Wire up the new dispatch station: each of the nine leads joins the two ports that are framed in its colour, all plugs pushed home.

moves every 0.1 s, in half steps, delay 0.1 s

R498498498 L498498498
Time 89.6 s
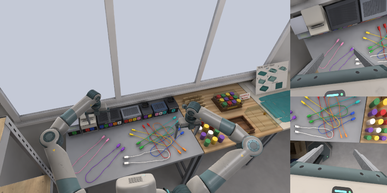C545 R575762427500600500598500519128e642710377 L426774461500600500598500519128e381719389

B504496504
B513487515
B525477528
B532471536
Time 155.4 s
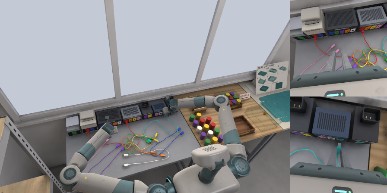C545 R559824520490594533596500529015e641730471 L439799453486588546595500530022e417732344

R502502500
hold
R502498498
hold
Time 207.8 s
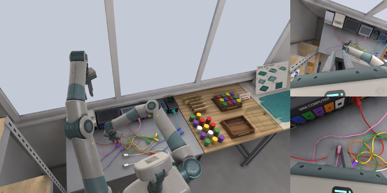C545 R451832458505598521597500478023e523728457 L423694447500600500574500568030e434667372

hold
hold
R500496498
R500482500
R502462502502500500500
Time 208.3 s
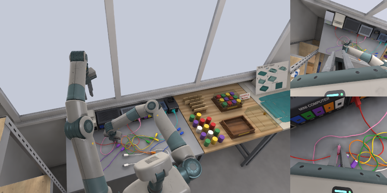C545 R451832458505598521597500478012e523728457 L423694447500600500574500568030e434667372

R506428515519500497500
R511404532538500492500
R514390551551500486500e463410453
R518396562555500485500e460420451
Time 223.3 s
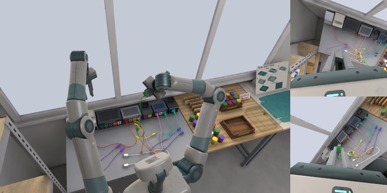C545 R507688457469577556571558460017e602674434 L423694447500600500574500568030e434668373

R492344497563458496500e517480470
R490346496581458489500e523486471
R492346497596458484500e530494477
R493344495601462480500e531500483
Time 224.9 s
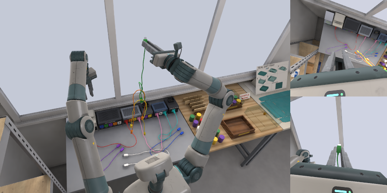C545 R504609457443500582580523555017e603664421 L423694447500600500574500568030e434668373

hold
hold
R497500493
hold
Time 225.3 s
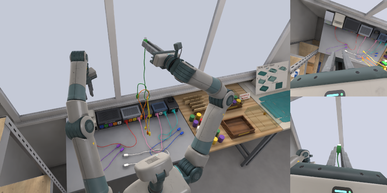C545 R504609457443500582580523555017e604664421 L423694447500600500574500568030e434668373

R499498494502500500500
hold
hold
R499498496
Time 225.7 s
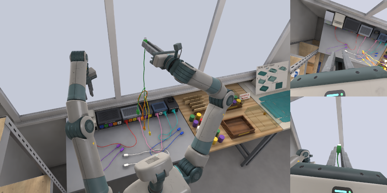C545 R504609456443499582580523556017e604664421 L423694447500600500574500568030e434668373

hold
hold
hold
hold
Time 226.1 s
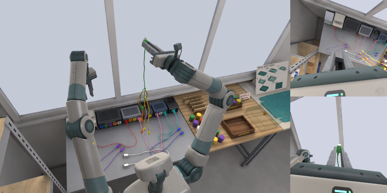C545 R504609456443499582580523556017e604664421 L423694447500600500574500568030e434668373

hold
hold
hold
hold
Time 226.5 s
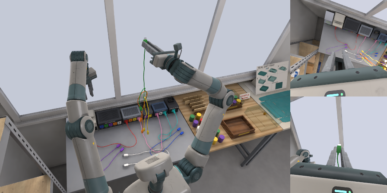C545 R504609456443499582580523556017e604664421 L423694447500600500574500568030e434668373

hold
hold
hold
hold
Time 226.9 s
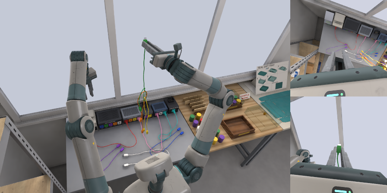C545 R504609456443499582580523556017e604664421 L423694447500600500574500568030e434668373

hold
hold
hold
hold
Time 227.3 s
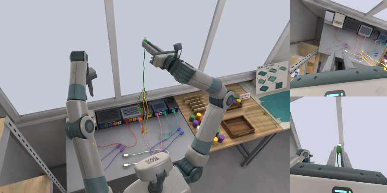C545 R504609456443499582580523556017e604664421 L423694447500600500574500568030e434668373

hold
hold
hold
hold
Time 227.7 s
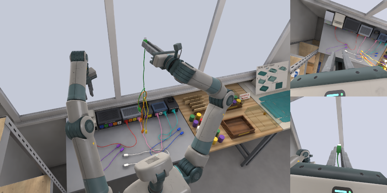C545 R504609456443499582580523556017e604664421 L423694447500600500574500568030e434668373

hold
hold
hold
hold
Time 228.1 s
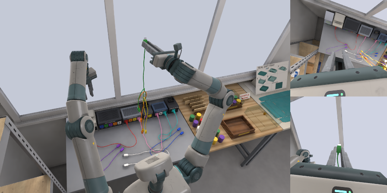C545 R504609456443499582580523556017e604664421 L423694447500600500574500568030e434668373

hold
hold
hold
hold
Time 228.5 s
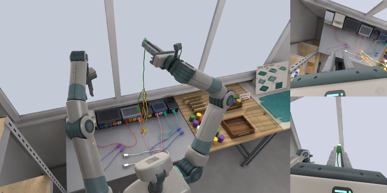C545 R504609456443499582580523556017e604664421 L423694447500600500574500568030e434668373

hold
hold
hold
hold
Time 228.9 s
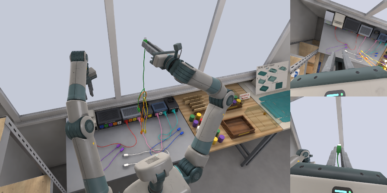C545 R504609456443499582580523556017e604664421 L423694447500600500574500568030e434668373

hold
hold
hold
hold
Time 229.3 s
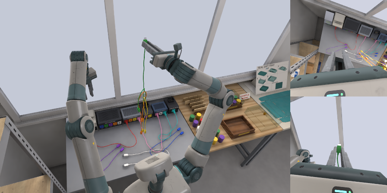C545 R504609456443499582580523556017e604664421 L423694447500600500574500568030e434668373

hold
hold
L512510492503504505540
L524520488509508508540e476462439
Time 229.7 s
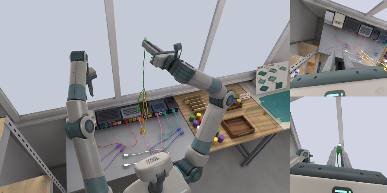C545 R504609457443499582580523556017e604664421 L424695447499600501574500567035e434667372

L540530480516512513540e460452414
L548534478520516513514e450462413
L553538476522518514500e450474425
L559544477524520514500e446486434
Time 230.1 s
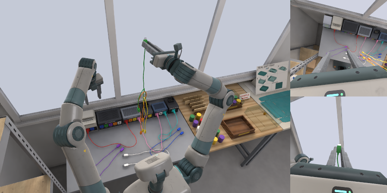C545 R504609456443499582580523556017e604664421 L432701444490599512580501560070e427659356

L567552477528522517500e453486431
L575558474532524517500e463484431
L586564468537528518500e464488437
L597572463541532519500e471490442
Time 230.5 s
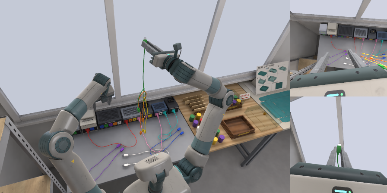C545 R503609457443499582580523556017e604664421 L445712441482593533587500548080e420656343

L605578465545534520500e476498460
L613580468548536518500e489500482
L620574475550536514500e503500505
L626566485551536511500e533490520
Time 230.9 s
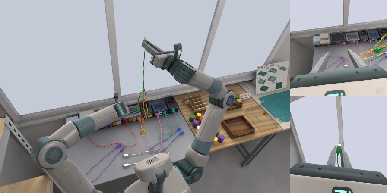C545 R504609456443499582580523556017e604664421 L462724437480578559595501531080e418655337

L633558494551536509500e560488540
L635550502552538507500
L640542513548536504500
L638538521543532499500
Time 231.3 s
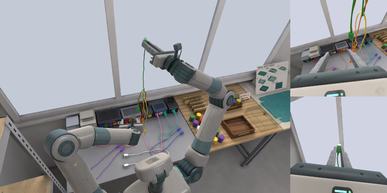C545 R504609456443499582580523556017e604664421 L489736437494551586600501507080e431653348

L617536538533524497500e585538613
L580534558
L540530565
L514524559
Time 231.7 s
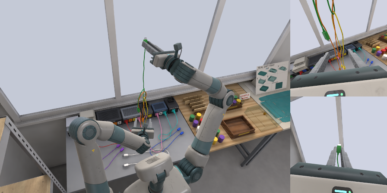C545 R504610457443499582580523556017e603664421 L506743447503538592600500496080e443660366

L502518547
L499514542
L499514540
L501516541e503522529
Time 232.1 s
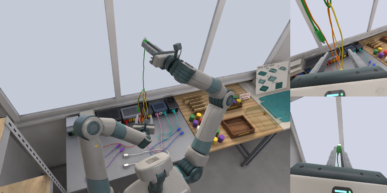C545 R503609456443499582580523556017e603664421 L506746456503538592600500496080e443665373

L501516541
L502516539
L501512533
L498508522
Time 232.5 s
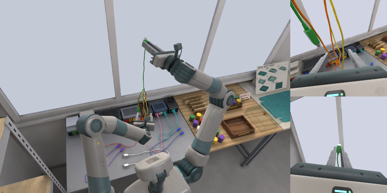C545 R504609457443499582580523556017e604664421 L507749463503538592600500496080e444668377

L498504512
hold
hold
hold
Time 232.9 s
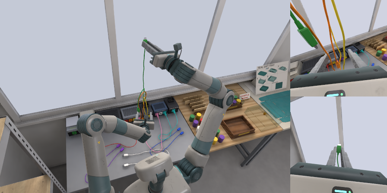C545 R504609457443499582580523556017e604664421 L507750465503538592600500496080e444670379

hold
hold
L498496498
L494496497
hold
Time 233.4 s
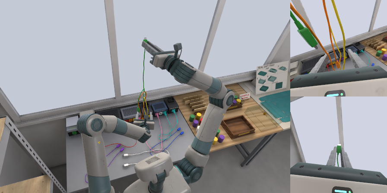C545 R504609457443499582580523556017e604664421 L507750466503538593600500496080e444670379

hold
hold
hold
L498496498500500500460
L498496498500500500460
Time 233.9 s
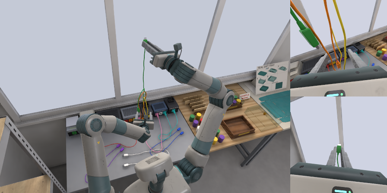C545 R504609457443499582580523556017e604664421 L506750465503538593600500496080e444670379

L498496498500500500460
L499498496500500498460
L499498496502500498465
hold
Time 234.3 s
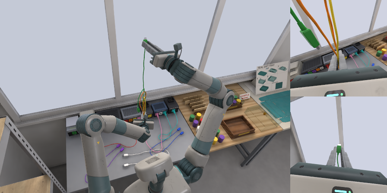C545 R504609456443499582580523556017e604664421 L506750466504538592600500496003e443670378

R493498495 L498502500500500500500
R481498491500496500500 L497506504
R460498483500492500500 L496516512500496500500
R433498475500486500500 L494530521500494500500
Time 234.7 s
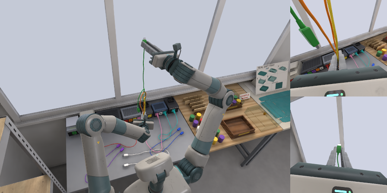C545 R501609456441499581579523557017e602663421 L506751467503538593600500497003e443671380

R412500469500482500500 L493542529498494500500e521530534
R400500467502480500500 L490550533498494500500e520536538
R394498464502478500500 L490550537498492500500e520540540
R395496462502476500500 L492554535498492502500
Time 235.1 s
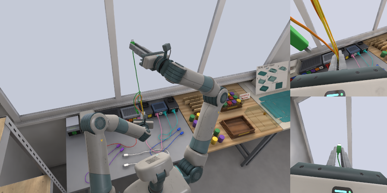C545 R484610451432500574572523566017e593661423 L504759473499539592600500501003e447677386

R397496461502476502500 L492554537498492502500
R399496461502478502500 L492556537498492500500
R412496467502480502500 L492556537498492500500
R432496472502486502500 L492554533498492500500e497566544
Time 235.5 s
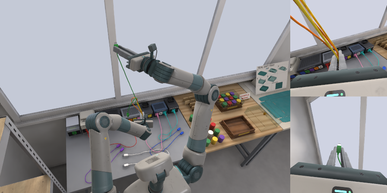C545 R466611445423500564562523575017e582660425 L503769480494540591600500507003e449685393

R457494481502490502500 L493548529e489568541
L496538522498496500500e493554531
L498526512e499534520
L501514504500498502500e502520512
